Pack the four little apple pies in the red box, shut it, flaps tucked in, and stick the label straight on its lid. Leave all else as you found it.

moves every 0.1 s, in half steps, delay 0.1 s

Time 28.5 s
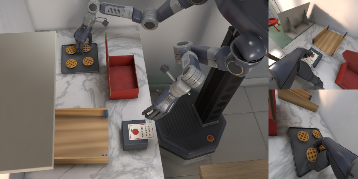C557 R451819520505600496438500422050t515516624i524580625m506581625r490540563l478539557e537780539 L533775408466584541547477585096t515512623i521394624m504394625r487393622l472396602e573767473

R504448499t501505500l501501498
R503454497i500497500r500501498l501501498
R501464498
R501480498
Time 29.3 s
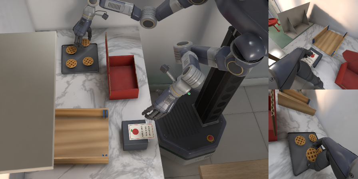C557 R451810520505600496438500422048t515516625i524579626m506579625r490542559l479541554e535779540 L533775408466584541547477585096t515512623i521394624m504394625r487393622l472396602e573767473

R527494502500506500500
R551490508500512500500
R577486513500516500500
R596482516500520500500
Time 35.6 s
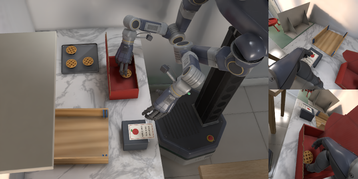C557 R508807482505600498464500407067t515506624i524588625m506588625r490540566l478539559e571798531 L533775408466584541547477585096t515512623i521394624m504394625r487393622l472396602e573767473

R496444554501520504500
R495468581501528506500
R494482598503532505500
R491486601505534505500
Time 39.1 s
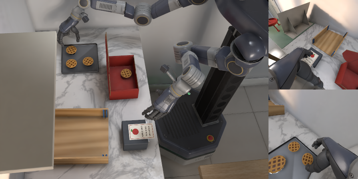C557 R431807516508598481407500463068t515505624i524588625m506588625r490540566l478539559e527770535 L533775408466584541547477585096t515512623i521394624m504394625r487393622l472396602e574767473

R502538500
R502544500
R502542500
R502536500
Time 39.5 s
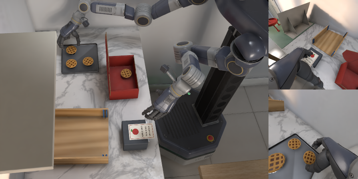C557 R431817517508598481407500463068t515505624i524588625m506588625r490540566l478539559e527770535 L533775408466584541547477585096t515512623i521394624m504394625r487393622l472396602e574767473

R502532500
R504528499
R504514499
hold
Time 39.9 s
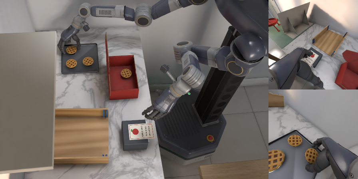C557 R431823517508598481407500463068t515505624i524588625m506588625r490540566l478539559e528771535 L533775408466584541547477585096t515512623i521394624m504394625r487393622l472396602e574767473

R502498500
Rt500504500i500495500m500496500
Rt500512500i500488500m500488500
Rt500502500i500499500m500499500
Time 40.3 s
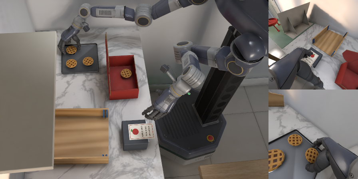C557 R431823517508598481407500463054t515512625i524581625m506581625r490540566l478539559e528771535 L533775408466584541547477585096t515512623i521394624m504394625r487393622l472396602e574767473

Rt500506500i500498500m500498500r500500498l501500499
Ri500495500m500495500r501500500l501500500
Ri500495500m500495500r500500501
Rt500499500i500495500m500495500r500500501
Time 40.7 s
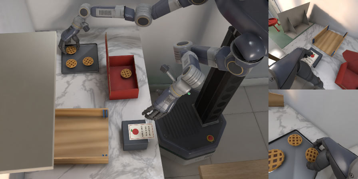C557 R431823517508598481407500463051t515513625i524579625m506579626r490540566l479539559e528771535 L533775408466584541547477585096t515512623i521394624m504394625r487393622l472396602e574767473

Rt500504500i500500499m500500499
R502494500t500507499m500499499r500500497l500500498
R502484500
R502470500i500497500m500498500r500500497l500500497
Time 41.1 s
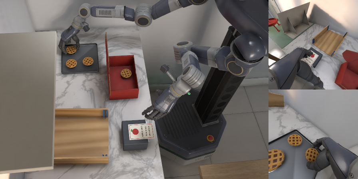C557 R431822517508598481407500463050t515515624i524580625m506580625r490540564l479540558e528771535 L533775408466584541547477585096t515512623i521394624m504394625r487393622l472396602e574767473

R504456499i500496501m500496500r500500497
R503450497l501500498
R503454497t500505500i499496500r500501498l501501498
R504464499
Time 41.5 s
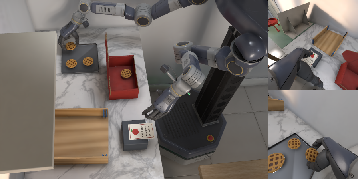C557 R431812517508598481407500463048t515515624i524579626m506579625r490540561l479540555e527770535 L533775408466584541547477585096t515512623i521394624m504394625r487393622l472396602e574767473

R502480500
Ri500498500r500501498l500500499
hold
hold
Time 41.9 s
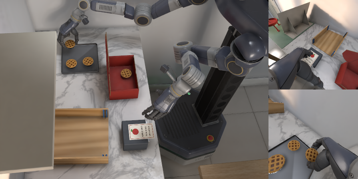C557 R431810517508598481407500463047t515516624i523578626m506578625r490541559l479540554e527770535 L533775408466584541547477585096t515512623i521394624m504394625r487393622l472396602e574767473

R527496502t501506499i500496499m500497499
R553494506
R580494510
R595492512
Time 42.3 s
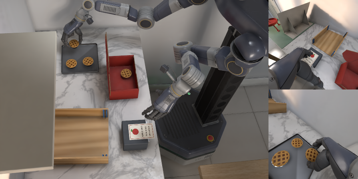C557 R443809518507598481407500463046t515517624i524577625m506578625r490541559l479540554e535779536 L533775408466584541547477585096t515512623i521394624m504394625r487393622l472396602e574767473

R604494515
R604492515
R604492513
R602492513
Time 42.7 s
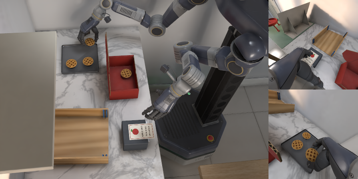C557 R465808521507598481407499464045t516517624i524577625m507577625r490541559l479540554e552791535 L533775408466584541547477585096t515512623i521394624m504394625r487393622l472396602e573767473

R601490509
R600486505500498498500
R597480500500496498500
R591476493500494498500
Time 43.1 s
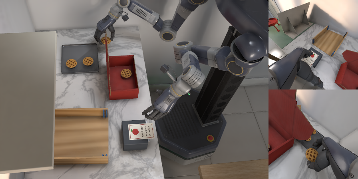C557 R486804521507598481408499462045t516517624i524577625m507577625r490541559l479540554e567797534 L533775408466584541547477585096t515512623i521394624m504394625r487393622l472396602e573767473

R584466482500490498500
R577458470500486498500
R562460450500482498500
R548466435500476498500
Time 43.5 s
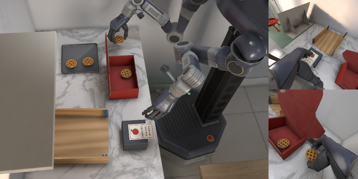C557 R501797513510598482412500452045t516517624i524577625m507577625r490541559l479540554e573799533 L533775408466584541547477585096t515512623i521394624m504394625r487393622l472396602e573767473

R536474426500472500500
R528482419500470500500
R523490413500468500500
R518496410500466498500
